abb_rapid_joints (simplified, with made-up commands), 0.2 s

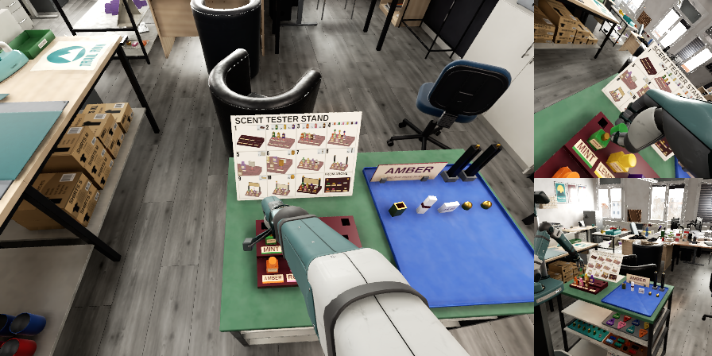R joints -98 27 111 5 0, -30 559 154, 0 0 -100, -14 99 0, 11, tips 15 33 124, 20 59 125, 4 60 125. Torso joints 692. Base. Head 87 53. Camera -57 248 776, 3 61 -80, 100 -5 0
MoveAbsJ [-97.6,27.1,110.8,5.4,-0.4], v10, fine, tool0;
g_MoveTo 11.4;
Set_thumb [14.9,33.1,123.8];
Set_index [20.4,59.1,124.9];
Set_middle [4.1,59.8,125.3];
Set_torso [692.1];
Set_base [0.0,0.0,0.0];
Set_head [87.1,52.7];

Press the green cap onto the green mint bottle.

MoveAbsJ [-97.7,27.0,111.5,3.9,-1.5], v30, fine, tool0;
g_MoveTo 0.4;
Set_thumb [18.2,60.5,111.3];
Set_index [20.2,39.8,116.9];
Set_middle [5.1,48.5,120.1];
